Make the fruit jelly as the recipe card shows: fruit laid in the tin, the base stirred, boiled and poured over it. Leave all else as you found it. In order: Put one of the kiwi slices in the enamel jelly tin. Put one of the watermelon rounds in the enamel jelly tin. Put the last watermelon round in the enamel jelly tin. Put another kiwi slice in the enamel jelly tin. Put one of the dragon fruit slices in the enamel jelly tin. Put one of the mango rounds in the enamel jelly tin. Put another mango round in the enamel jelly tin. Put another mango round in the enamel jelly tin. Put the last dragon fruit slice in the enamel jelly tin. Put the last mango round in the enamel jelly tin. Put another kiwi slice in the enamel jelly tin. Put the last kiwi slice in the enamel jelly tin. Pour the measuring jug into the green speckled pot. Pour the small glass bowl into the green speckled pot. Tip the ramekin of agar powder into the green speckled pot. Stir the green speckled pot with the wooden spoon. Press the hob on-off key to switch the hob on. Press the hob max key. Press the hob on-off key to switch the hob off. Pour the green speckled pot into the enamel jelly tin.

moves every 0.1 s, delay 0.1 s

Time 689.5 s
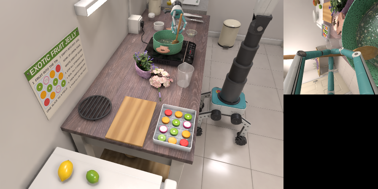C544 R558650552492540409553579530005t500494698i505502700m486509699e640625670

R479499542
R465499534
R455499518t499507497i489499495m515489494
R451499503
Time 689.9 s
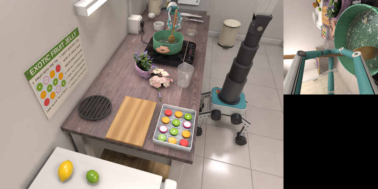C544 R548650565492540409554579530005t500494698i505502699m486509699e637622669

R453499484
R460499469i488493494m515491494
R473498457
R487498450e482490463
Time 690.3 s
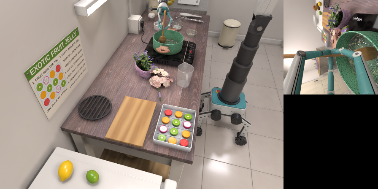C544 R533649557493540409554579530005t500494698i505501698m486509699e625616652

R506499450
R521499454
R537499465
R547499478m515490495
